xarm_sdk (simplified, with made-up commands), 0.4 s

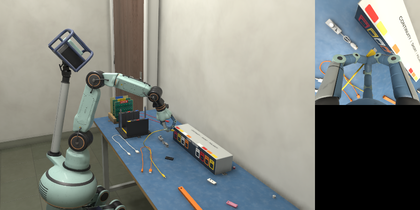R 412 -318 923, 35 -16 -92, 1 -98 17, 0, tips 0 -8 133, 5 3 131, -7 6 134. Base. Camera -724 -1490 1669, 62 71 -34, 76 -65 2
arm.set_servo_cartesian([411.6, -317.7, 923.2, 169.4, -20.0, 4.3])
arm.set_gripper_position(0)
arm.move_thumb(0.0, -8.4, 133.0)
arm.move_index(5.3, 2.9, 131.4)
arm.move_middle(-7.1, 5.7, 133.6)
base.move(0.0, 0.0, 0.0)

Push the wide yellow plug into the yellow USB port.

arm.set_servo_cartesian([427.9, -316.3, 855.4, 161.5, -31.7, 15.6])
arm.set_gripper_position(65)
arm.move_thumb(0.0, 8.2, 119.0)
arm.move_index(-13.8, -8.1, 113.0)
arm.move_middle(14.4, -7.8, 111.5)
base.move(0.1, 0.0, 0.0)
